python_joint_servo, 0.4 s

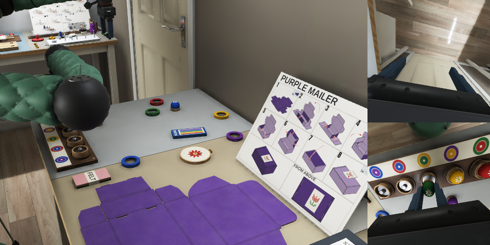R joints 93 49 -96 139 -92 86 -90, 501 -125 82, 0 0 -100, 0 100 0, 28. L joints 100 58 -89 94 96 -99 37, 810 416 233, 0 0 -100, 0 100 0, 110. Torso joints 544. Base. Camera 321 -1417 647, 39 81 -43, 90 -44 -1
right.servo_j([1.623, 0.849, -1.674, 2.423, -1.607, 1.503, -1.571])
right.gripper.move(0.028)
left.servo_j([1.738, 1.012, -1.549, 1.647, 1.668, -1.721, 0.644])
left.gripper.move(0.110)
torso.move(0.544)
base.move(0.000, 0.000, 0.000)

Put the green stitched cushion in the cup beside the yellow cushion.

right.servo_j([1.615, 0.848, -1.690, 2.424, -1.624, 1.493, -1.568])
right.gripper.move(0.025)
left.servo_j([1.735, 1.013, -1.550, 1.649, 1.666, -1.717, 0.645])
torso.move(0.547)
